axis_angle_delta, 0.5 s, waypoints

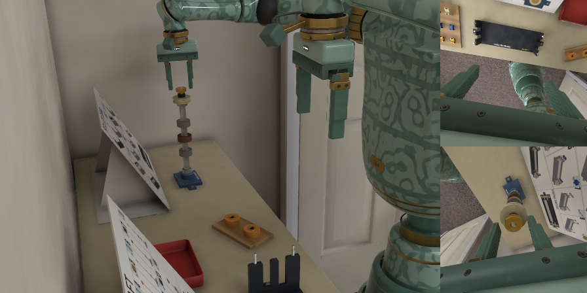R 528 -432 302, -2 0 -100, 99 -16 -2, 45. L 420 278 419, 1 -1 -100, 1 -100 1, 110. Base. Camera 722 959 671, -20 -91 -37, -97 23 -4

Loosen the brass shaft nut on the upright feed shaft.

right position: 0.0 0.2 -0.8; rotation: 0.07 -0.95 -0.32 0.1
left position: 0.0 0.0 0.0
base: 0.0 0.0 0.0
